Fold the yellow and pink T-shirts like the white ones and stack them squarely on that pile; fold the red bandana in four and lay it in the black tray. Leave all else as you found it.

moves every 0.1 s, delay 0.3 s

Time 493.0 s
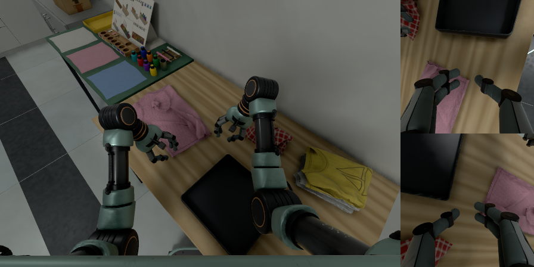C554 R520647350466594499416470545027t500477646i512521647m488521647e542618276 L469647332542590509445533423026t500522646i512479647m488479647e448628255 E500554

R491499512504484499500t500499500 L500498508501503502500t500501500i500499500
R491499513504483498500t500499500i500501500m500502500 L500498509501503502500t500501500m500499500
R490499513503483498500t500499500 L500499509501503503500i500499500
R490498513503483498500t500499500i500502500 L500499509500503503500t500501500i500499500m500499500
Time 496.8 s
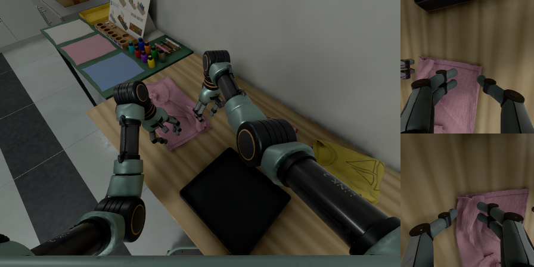C554 R503647374490599492419487443035t500473645i512525647m488526646e532585301 L469647348532594507427529438036t500527646i512474647m488474647e451621270 E500554

R501515498502500500500 L501514500494502504500
R501514499502500500500 L501514500494502504500
R501514499502500500500 L500514499494502505500
R501514498503500500500 L500515499494502505500
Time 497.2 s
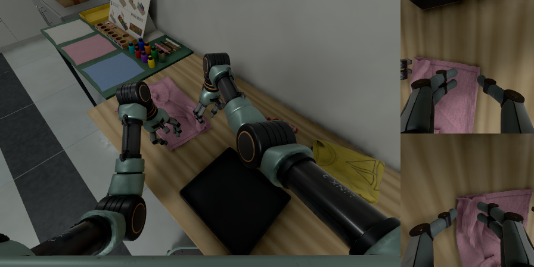C554 R504649374490599493419488443035t500473645i512525647m488526646e532587301 L469649348531595504427526437036t500527646i512474647m488474647e451620271 E500554

R501514498503500500500 L501514499494502505500
R501513498 L501513500494502505500
R501508499501500500500 L501508499
L500502499
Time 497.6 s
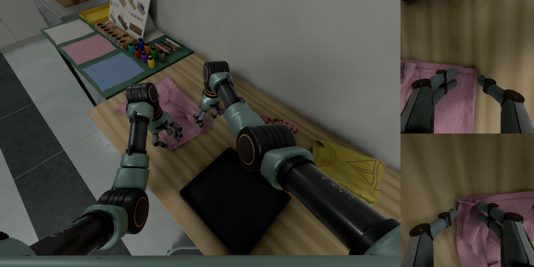C554 R504656374490599496418490443035t500473645i512525647m488526646e532589300 L469656348524597493423514438036t500527646i512474647m488474647e453618274 E500554

hold
hold
hold
hold
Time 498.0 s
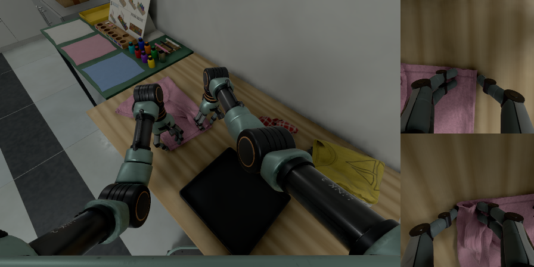C554 R504660374490599498418491443036t500473645i512526647m488526646e532589299 L469660348519597487421507439036t500527646i512474647m488474647e453616277 E500554

R501499497
Lt500501500
hold
Ri500501500
hold
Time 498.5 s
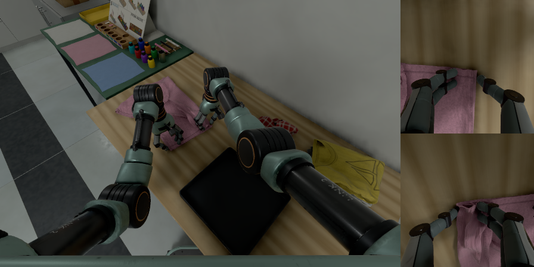C554 R504660374490599498418491443035t500473645i512526647m488526646e532590299 L469660348519597487421508439035t500527646i512474647m488474647e453617277 E500554

hold
Rt500503500i500498500m500498500 Lt500498499i500502499m500503499
Rt500510497i500493498m500493498 Lt500494498i500505498m500506498
Rt500516495i500488497m500488497 Lt500490497i500508498m500509498
Rt500514495i500488497m500489497 Lt500489497i500509498m500509498
Rt500511496i500489497m500490497 Lt500483494i500514496m500514496
Rt500504499i500494499m500495499 Lt500484494i500513496m500513496
Rt500501501i500497500m500497500 Lt500489496i500510497m500510497
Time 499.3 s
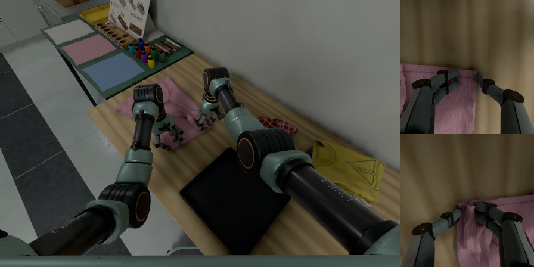C554 R504660374490599498418491443026t500479644i512522645m488522645e532590299 L469660348519597487421508439029t500523644i512477646m488477646e453617277 E500554

R500499498t500498503i500500502m500500502 Lt500498501i500504500m500504500
Rt500502500i500497500m500497500 Lt500502503i500500502m500501501
Rt500503500i500497500m500497500 Lt500503503i500499502m500499501
Rt500504499i500496499m500496499 Lt500503503
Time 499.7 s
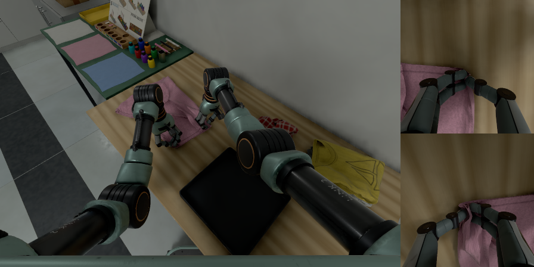C554 R504660374490599498418491443004t500491640i512512643m488512643e532590299 L469660348519597488421508439000t500505638i512491642m488491642e453617277 E500554

Rt500504499i500496499m500496499 Li500499501m500499501
Rt500506498i500494499m500494499 Li500500501m500500501
R501500498t500512495i500490497m500490497 Lt500495498i500504499m500504499
Rt500515493i500487495m500487495 Lt500491496i500507498m500507498
Rt500518490i500485493m500485493 Lt500485493i500512495m500512496
Rt500518490i500485493m500485493 Lt500485492i500513495m500513495
R500501498t500519490i500484493m500485493 Lt500483491i500514494m500515494
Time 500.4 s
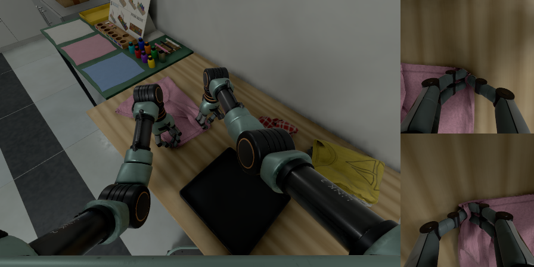C554 R504660374490599498418491443000t500492642i512509645m488509644e532590299 L469660348519597488421508439000t500508642i512492644m488492644e453617277 E500554

Rm500484493 L500500500t500483490m500516493
Li500514493
Rt500519489 Lt500482489m500516492
Ri500483492
